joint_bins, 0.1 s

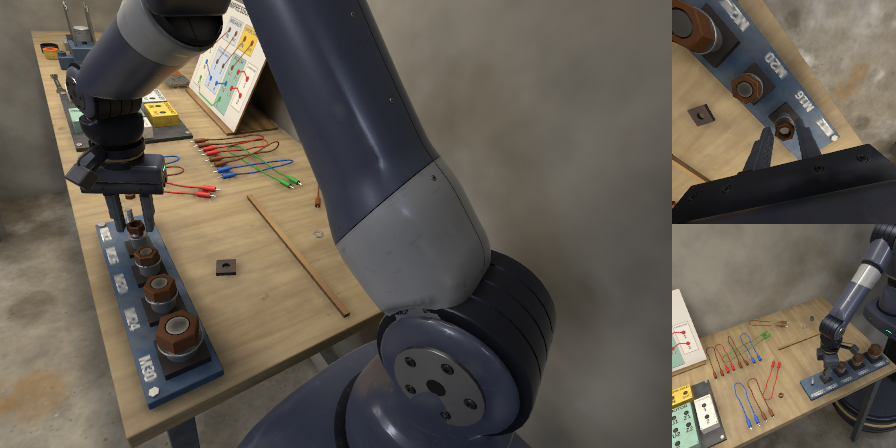R joints -13 50 75 0 55 -138, 569 116 73, 1 0 -100, 48 87 1, 33. Torso joints 550. Base. Camera 14 225 483, 55 -59 -59, -65 -75 15

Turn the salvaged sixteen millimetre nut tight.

128 128 128 128 128 128 77 128 128 128 128
